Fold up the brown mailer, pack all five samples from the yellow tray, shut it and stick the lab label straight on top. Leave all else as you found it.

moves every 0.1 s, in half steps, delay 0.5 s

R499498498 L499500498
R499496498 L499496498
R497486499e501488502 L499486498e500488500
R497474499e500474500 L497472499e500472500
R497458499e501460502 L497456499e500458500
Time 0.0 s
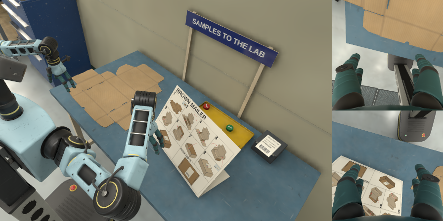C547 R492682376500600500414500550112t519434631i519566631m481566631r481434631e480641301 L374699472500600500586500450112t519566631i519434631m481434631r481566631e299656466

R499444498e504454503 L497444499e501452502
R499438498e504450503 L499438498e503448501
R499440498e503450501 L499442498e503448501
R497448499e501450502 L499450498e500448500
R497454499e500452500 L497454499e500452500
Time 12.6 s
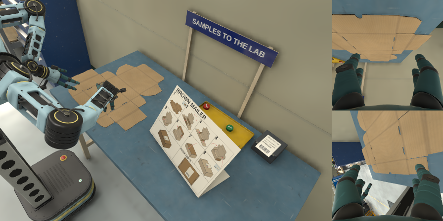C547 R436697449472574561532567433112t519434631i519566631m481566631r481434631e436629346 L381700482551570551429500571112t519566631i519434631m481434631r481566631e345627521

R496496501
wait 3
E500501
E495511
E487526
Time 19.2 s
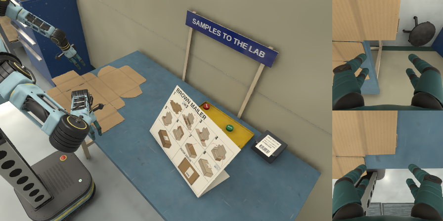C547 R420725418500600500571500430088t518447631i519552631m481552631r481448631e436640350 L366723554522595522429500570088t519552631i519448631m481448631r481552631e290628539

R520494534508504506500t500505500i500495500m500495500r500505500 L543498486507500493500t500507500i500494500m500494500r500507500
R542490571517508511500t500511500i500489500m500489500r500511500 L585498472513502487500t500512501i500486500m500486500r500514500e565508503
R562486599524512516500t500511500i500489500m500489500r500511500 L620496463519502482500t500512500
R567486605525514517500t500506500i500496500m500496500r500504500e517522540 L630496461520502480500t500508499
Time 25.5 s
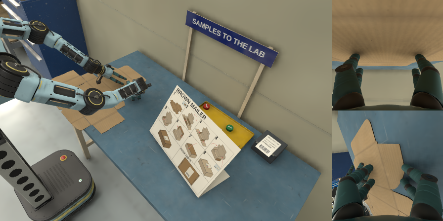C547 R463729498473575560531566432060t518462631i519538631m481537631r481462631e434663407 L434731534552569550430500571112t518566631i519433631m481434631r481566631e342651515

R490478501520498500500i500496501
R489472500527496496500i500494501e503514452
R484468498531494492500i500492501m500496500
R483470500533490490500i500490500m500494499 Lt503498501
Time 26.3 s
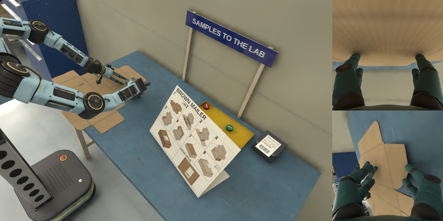C547 R462725498473567569534574441066t518462631i519545631m481542631r481462631e434665400 L434731534552569550430500571112t519567631i519434631m481434631r481566631e342651516

R474478511524480496500i500482500m500502501 Lt502496501
R486480500516490502500i500482500 Lt502495501i500500501
R502486484507502510500 Li500499500
R517494478498518518500i500498500
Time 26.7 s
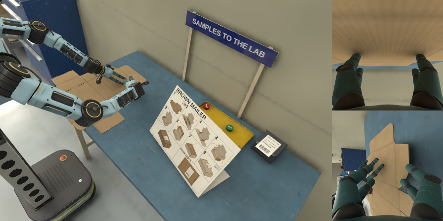C547 R460719497472556578542580457067t518462631i519545631m481536630r481462631e433668394 L434731534552569550430500572112t519568631i519435632m481434631r481566631e342651516

R524504479494526523500i500508500 Lt501495502
R523514486491532525500i500510500
R523518489490534524500i500508500
R521520493490536524500
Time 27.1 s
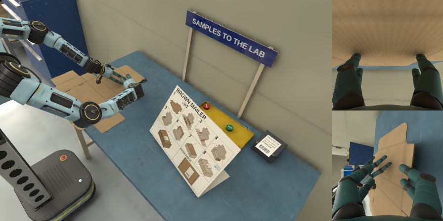C547 R457716498467549581545583467050t518462631i519528631m481538631r481462631e432669393 L433731535552569550430500571112t519567630i519434632m481434631r481566631e342651516

R520524492491534523500 Lt501495503i500500499
R520538492493524516500
R516550490i500501500 Lt501494503
R509544494
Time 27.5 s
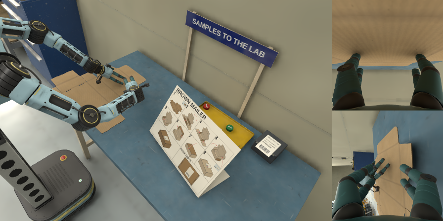C547 R462717494475549584527587458057t518462631i519536631m481538631r481462631e432670389 L433731535551569550430500571112t519567630i519434632m481434631r481566631e342651516

Li500499500
R499508499500500500500 Lt502493502
Li500499500
Li500499500
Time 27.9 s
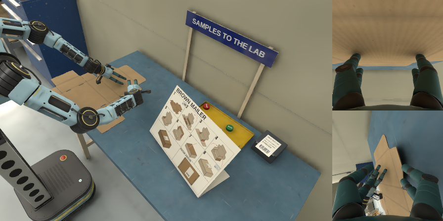C547 R465723493483550585511587451059t518462631i519537631m481538631r481462631e431671389 L433731534551569551429500571112t519567631i519435631m481434631r481566631e342651515

L499506496
L493476487
L482446476e483462537
L459438453t501495501e474458545
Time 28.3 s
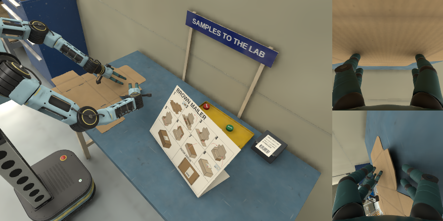C547 R465726492483550585510587451059t518462631i519538631m481538631r481462631e430672390 L433731535551569551429500571112t519566631i519434631m481434631r481566631e342651515

L435456429t499503499e469472539
L421480412t498505498e470492527
L417494405500498500500t499505498e474504517
L417498405e482508510
L417502405t500501500e486514503
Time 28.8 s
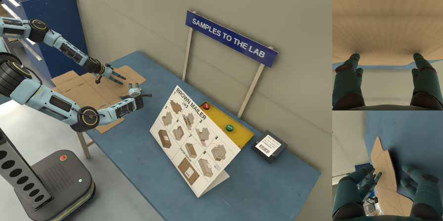C547 R466726493483550585510586451059t518462631i519538631m481538631r481462631e430672390 L432727532551570550430500571111t520561633i519433631m481434631r481566631e339647520

L417500405e489518500
L416500403e493524493
L416500403e497526489
R496500501 L416500403e503528483
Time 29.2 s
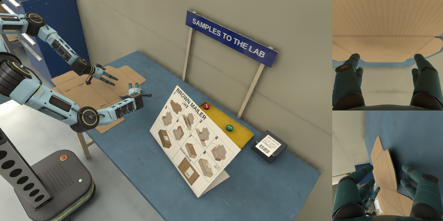C547 R466726492483550585510587451059t518462631i519538631m481538631r481462631e430672390 L419723518551569550430500571112t519565631i519433631m481434631r481566631e334646524

R489504511 L417500405e506532477
R481506521500498500500 L417504407500498500500e509538472
R473504530 L427524417
R470502532 L440546433
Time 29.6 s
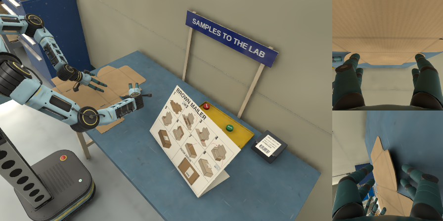C547 R466726492483550585510587451059t518462631i519538631m481538631r481462631e430672390 L406723502551569551430500571112t519566631i519433631m481434631r481566631e333649524

R469500534 L461556457
R470498532 L479550479
R469496534 L493532493
R469494534501498499500
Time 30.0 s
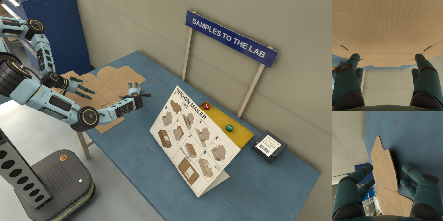C547 R464727495482550585510587451059t518462631i519538631m481538631r481462631e429672392 L392724486551569551429500571112t519566631i519433631m481434631r481566631e334655520

R473492527510494493500e493504513
R476490515520490486500
R479484504528488480500m500497500
R477476500533486479500 Lt503498501i500500501
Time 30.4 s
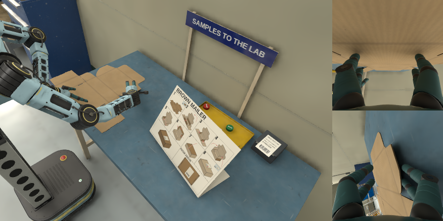C547 R459727500482550585510587451059t518462631i519538631m481538631r481462631e428673395 L386732479551569551429500570112t518567631i519433631m481434631r481566631e333661515

R476466498533484479500m500495500
R473460498533484479500
R468454496531482478500m500493500 Lt504498501
R463450494534482475500m500492500 Li500500499
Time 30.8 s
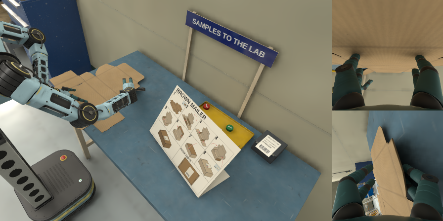C547 R455726504481546587517589457059t518462631i519538631m481541631r481462631e426675396 L386732479551569551429501570112t517567631i519434631m481434631r481566631e333662515

R459448490534480475500m500490500 Lt504497501
R456450487536478473500m500489500 Lt504496501
R459452481534478472500m500488500 L497512503506502497500
R461454474533476471500m500487500 L496512501509502494500t503494502
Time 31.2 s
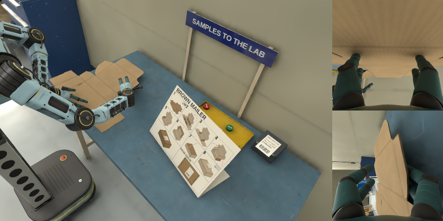C547 R451720504478532592532592476059t518462631i519538631m481543631r481462631e422678393 L386732479551569551429501570112t517567631i519434632m481434631r481566631e333661516

R462458467533476471500m500486499 L496512501511502492500t503494502i500498499
R462462464531476469500m500486499 L496512499510502490500t503494502
R461464463531476469500m500486499 L496512499511502489500t502494502
R461468460529478469500 L496512499511502489500t502493502i500499500
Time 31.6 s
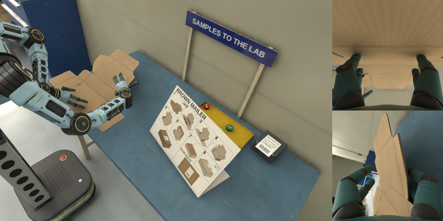C547 R445712501471518594548587498059t518462631i519538631m481543631r481462631e419680389 L386732479551569551428501570112t519569630i519435631m481434631r481566631e333662515

R458472457529478469500 L497510500511502489500
R458476454527478468500e496500470 L497510500510504490500t503493503
R458482454527478465500m500493500 L499510499510504490500e492518486
R459488456526478463500m500494500 L497510500510502490500t502493503e487522487
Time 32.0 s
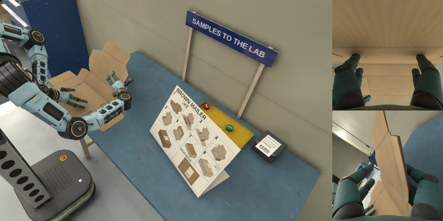C547 R439705496461508592563575520059t518462631i519538631m481538631r481462631e416682385 L386731478554564555428500570112t519568630i519434631m481434631r481566631e334664513

R461492457526480463500m500496500 L497510500511502489500t502492503i500499500e483524486
R462496459526482463500m500497500 L497510500511502489500e485524487
R462500459526484463500 L500510500511504489500e485522487
R464504460524486465500m500498500 L500508500510504490500t502492503e486520489
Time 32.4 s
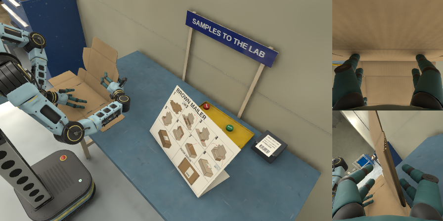C547 R433700488451502587572557539059t518462631i519538631m481534631r481462631e415682380 L385731478558556559428500570112t519567630i519434631m481434631r481566631e334666510

R475504472517490475500m500498500
R486502486m500499500
L501508501501502499500
Rm500499499
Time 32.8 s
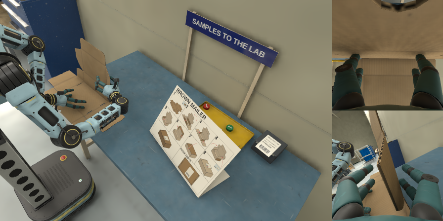C547 R426699481443501582577533554059t518462631i519538631m481534631r481462631e413682375 L385731478561549563428500569112t519567631i519433631m481434631r481566631e332670508

hold
hold
R487504484511496489500m500498500 Li500500501
R473510470523492478500
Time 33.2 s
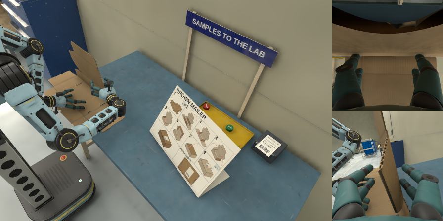C547 R422700476439502579578517560059t518462631i519538631m481536631r481462631e412682372 L385731477563544564428500570112t519566631i519434631m481434631r481566631e331671507

R465516459530488471500
R464520457531484469500 Li500501500
R466522457531482466500
R469524460531482466500
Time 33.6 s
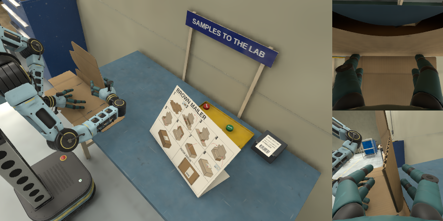C547 R422700476438502579578517561059t518462631i519538631m481538631r481462631e412682372 L384731477563544564428500570112t519566631i519433631m481434631r481566631e331671507

R469528463530482465500
R469532463529482466500m500496500 Li500501500
R471534464527482465500
R473536467526482463500
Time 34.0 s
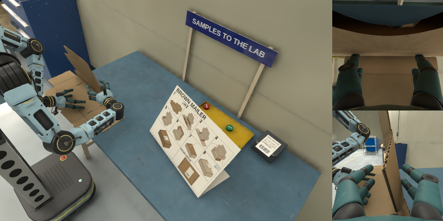C547 R416702470433500575574493567059t518462631i519538631m481539631r481462631e408683369 L385731477563544564429500570112t519566631i519433632m481434631r481566631e331671507

R475538469524482462500
R476540470524482462500 Li500502500
R479544470524484462500m500496500
R482542476523486463500
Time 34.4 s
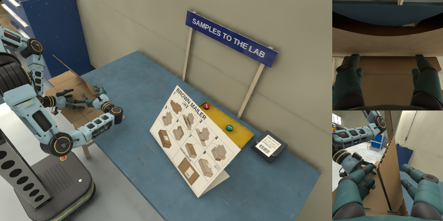C547 R411707463427502568563466570059t518462631i519538631m481539631r481462631e407684368 L385731477563544564429500570112t519566631i519433631m481434631r481566631e331671507

R489530483516490473500 L500508503i500502501
R493514493506494489500 Lt502494502
R499494504491502508500m500490500
R506476514481508524500i500494501m500488500 Li500503502
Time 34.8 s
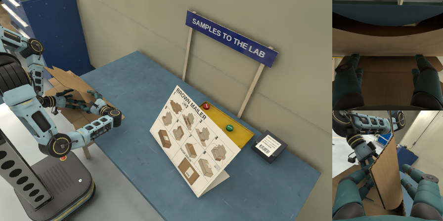C547 R407714458421509561546443568059t518462631i519538631m481538631r481462631e406683367 L385731477563544564428500570112t519566631i519433630m481434631r481566631e331671507

R513462524477512534500i500493501m500486500
R518456530476514538500i500496500
R522458531474516539500i500499500m500491499
R524460533473516538500i500501500m500495499
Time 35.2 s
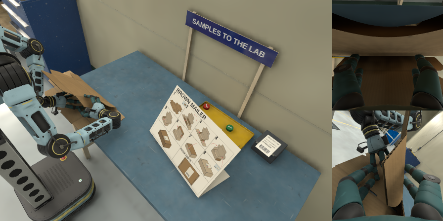C547 R406718455420514558535432564064t518462631i519543631m481544631r481462631e406683367 L385731477563544565428500570112t518566631i519433630m481434631r481566631e331672507

R524464533473516538500m500497499e510496504 Li500504502
R527466536471516537500m500499500
R528468537471518537500m500501500 Li500504501
R529470538470518535500m500503500
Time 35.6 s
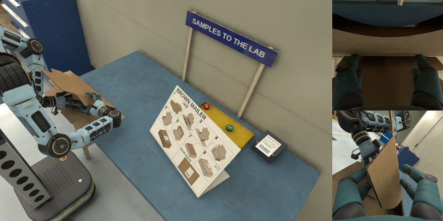C547 R408712459422507562550448569058t518462631i519537631m481534631r481462631e406684368 L385731477563544564429500570112t518566631i519433631m481434631r481566631e331671507

R529474538470518532500m500503500
R531476540470518532500m500503500 Lt503495501
R534480543467516532500m500503501
R535482544467516532500 Li500504502
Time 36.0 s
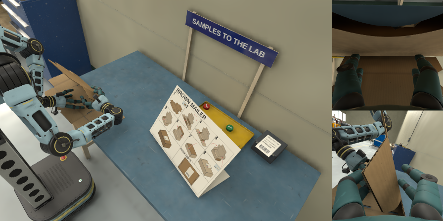C547 R412706465427501568565473570059t518462631i519537631m481532631r481462631e408683369 L385731477563544564429500570112t518566631i519433631m481434631r481566631e331671507

R535488544469514534500m500502500 Li500505502
R535492541471514537500m500501500
R535496541473514538500
R535498541476516538500 L500504503t502495503
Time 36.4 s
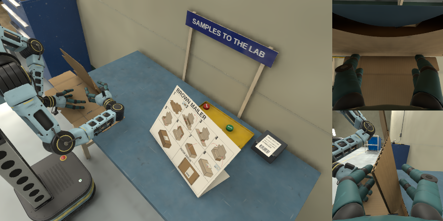C547 R418701471434500575575499566059t518462631i519537631m481536631r481462631e410683371 L385731477563544564429500570112t518566631i519433631m481434631r481566631e331671507

R534502543476518538500 L500488503e491500508
R534504543474518537500 L500470506497500503500e481498518
R534508543476518535500 L503466514489500511500e476488535
R534512543474520534500 L505476523480500520500t500501499i500499500e476474546
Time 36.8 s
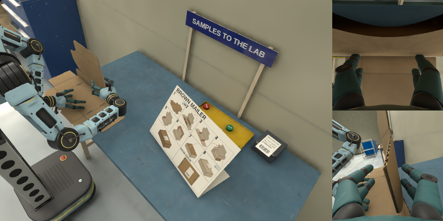C547 R424699479440501580577526558059t518462631i519537631m481538631r481462631e413682375 L385731477563544564429500570112t519566631i519433631m481434631r481566631e331671507

R532518541476520532500 L507488530472500528500t498504498i500497499e478466552
R537520534476520530500 L510496533467500529500t498504498
R547516502483514520500 L510496533466500531500i500498499
R557508469490510510500 L510496530467500529500
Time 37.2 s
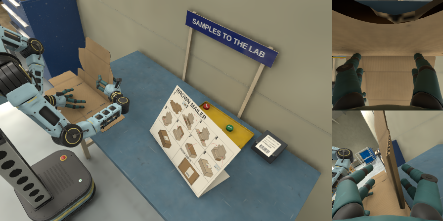C547 R431700486447501585573551545059t518462631i519538631m481539631r481462631e415682380 L385729478563545564429500570108t520562633i519437632m481434631r481566631e329671509

R547502459 L506496520477500522500t500501500
hold
R506498492500500500500
hold
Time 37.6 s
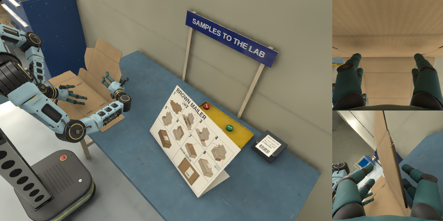C547 R437703493456504590565570529059t518462631i519538631m481539631r481462631e417682384 L386727483554564555429500570112t519565631i519435632m481434631r481566631e325665518

hold
hold
R497500497
R511500483 L500500506494500506500
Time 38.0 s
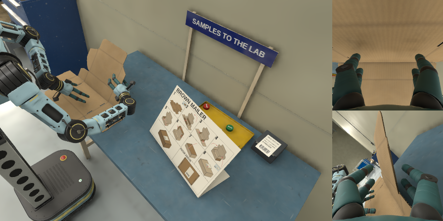C547 R445703488459505591564573525059t518462631i519538631m481539631r481462631e418680382 L387727485545577546429500570112t519566631i519434631m481434631r481566631e323662522

R537500461 L503500517484500515500
R560498438 L507498527474500525500
R573498428 L510498533469500531500
R559496428494496494500e531472478 L511498534466500534500e493464527
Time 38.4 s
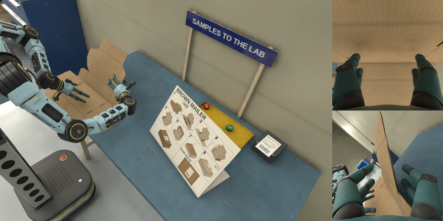C547 R444703488459505591564573525059t518462631i519538631m481539631r481462631e418680382 L387727486545577546429500570112t519566631i519434631m481434631r481566631e323662522

R530492437486490483500e531468461 L510498533464500532500e497466523
R502488445476486473500 L510498533464500532500
R483488449471484467500 L510498533466500531500
R473488453471486464500 L508498534467500532500
